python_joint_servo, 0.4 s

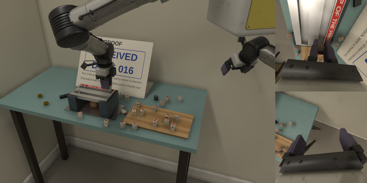R joints -33 1 -24 134 -24 -69 20, 262 -121 961, 57 0 -82, 0 -100 0, 94. L joints 22 65 -59 93 61 -60 -92, 377 458 883, 0 0 -100, 86 -50 0, 18. Torso joints 536. Base. Camera -592 498 1422, 84 -17 -52, -20 -98 0
right.servo_j([-0.584, 0.026, -0.423, 2.331, -0.415, -1.197, 0.350])
right.gripper.move(0.094)
left.servo_j([0.382, 1.139, -1.024, 1.628, 1.065, -1.041, -1.606])
left.gripper.move(0.018)
torso.move(0.536)
base.move(0.000, 0.000, 0.000)

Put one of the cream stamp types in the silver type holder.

left.servo_j([0.378, 1.129, -1.026, 1.619, 1.053, -1.036, -1.600])
left.gripper.move(0.013)
